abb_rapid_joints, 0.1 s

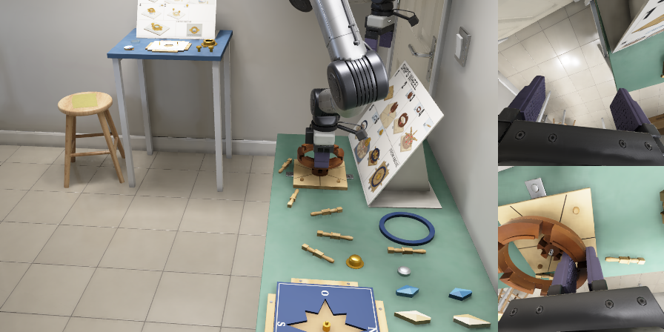R joints 26 39 -109 110 16 -66 -81, 133 -167 76, -1 0 -100, -1 -100 0, 17. L joints 5 41 -32 128 38 -103 14, 320 239 279, 0 -1 -100, -56 -83 1, 94. Torso joints 612. Base. Camera 28 -1455 770, -6 87 -49, 100 7 0
T_ROB_R: MoveAbsJ [26.5,39.4,-108.9,109.6,15.6,-65.7,-80.9], vmax, fine, tool0;
T_ROB_R: g_MoveTo 17.2;
T_ROB_L: MoveAbsJ [4.7,41.1,-32.5,127.6,38.2,-103.3,13.9], vmax, fine, tool0;
T_ROB_L: g_MoveTo 94.0;
Set_torso [611.8];
Set_base [0.0,0.0,0.0];

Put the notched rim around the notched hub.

T_ROB_R: MoveAbsJ [26.4,40.3,-108.7,109.6,15.4,-65.0,-80.6], vmax, fine, tool0;
T_ROB_R: g_MoveTo 0.0;
